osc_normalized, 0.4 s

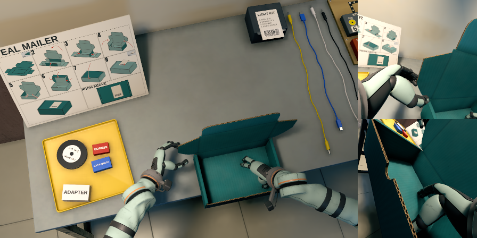R 467 -84 813, 2 1 -100, 89 46 3, 81, tips 13 -7 102, 18 89 104, 3 90 105. L 554 131 928, 11 -86 -50, -99 -12 -1, 35, tips 13 -15 104, 18 -63 105, 4 -63 105. Base. Camera 219 216 2143, 34 -8 -94, -23 -97 0

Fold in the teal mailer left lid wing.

[0.000, 0.000, 0.000, 0.000, 0.000, 0.000, -1.00, 0.000, 0.000, 0.000, 0.000, 0.000, 0.000, 0.000, 0.000, 0.000, -0.150, -0.098, -0.016, -0.001, 0.007, 0.151, 0.14, 0.000, 0.000, 0.000, 0.000, 0.000, 0.000, 0.000, 0.000, 0.000, 0.000, 0.000, 0.000]
